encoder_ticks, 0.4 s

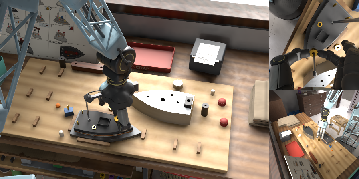R joints 35 33 -5 124 11 24 -62, 481 -327 73, 2 2 -100, 97 24 3, 21, tips 0 -25 158, 30 95 176, 0 19 160, -30 104 173. Torso joints 519. Base. Camera -401 -324 1088, 71 -5 -71, -8 -100 -2
2441,2423,1992,3453,2171,2317,1340,21,0,-25,158,30,95,176,0,19,160,-30,104,173,519,0,0,2048

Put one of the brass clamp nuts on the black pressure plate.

2448,2445,2002,3454,2176,2289,1335,6,0,-21,156,30,95,177,0,11,156,-30,108,170,519,0,0,2048
